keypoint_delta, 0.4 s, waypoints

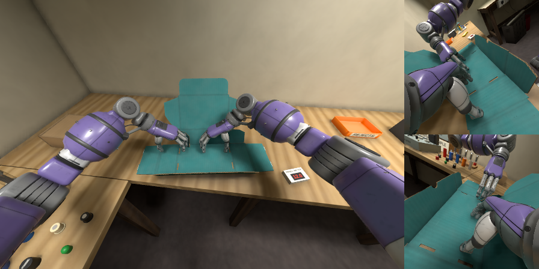R 53 456 351, -4 97 -24, -100 -4 1, 75, tips 16 1 124, 21 92 126, 4 92 125, -12 93 121. L -122 439 342, 7 100 0, -100 7 -3, 75, tips 15 -2 124, 21 -92 126, 4 -92 125, -12 -91 122. Base. Head 0 46. Camera 475, 0 72 69, 100 0 0

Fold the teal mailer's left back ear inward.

R501511501495499498504499498t494505499i500500500m498504501r500500500 L535507517487494498479508498t500499500i500500500m500500500r500499500 B500500500 E500500
